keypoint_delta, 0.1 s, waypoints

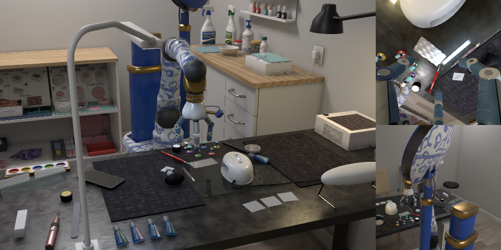R 27 573 1362, 1 100 0, -82 1 -57, 98, tips 0 -61 147, 46 27 147, -49 28 147. Base. Camera 1418, 0 35 94, 100 0 0

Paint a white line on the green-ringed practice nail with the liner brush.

R479500511485500500514499499t500505500i493496500m506496500 B500501500
